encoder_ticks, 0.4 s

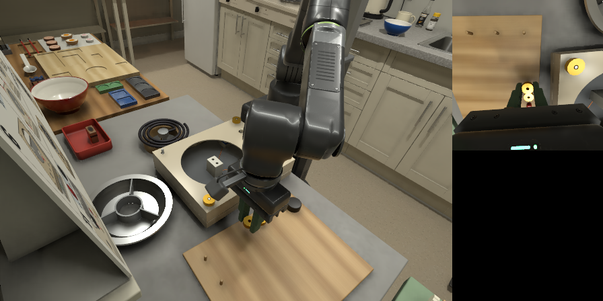R joints -38 49 63 0 67 38, 580 324 903, 0 1 -100, -1 -100 -1, 22. Torso joints 415. Base. Camera 841 507 1345, -53 -55 -65, -76 65 8
1617,2608,2770,2052,2810,2485,22,415,0,0,2048

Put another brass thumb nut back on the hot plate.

1610,2536,2757,2047,2897,2301,0,415,0,0,2048
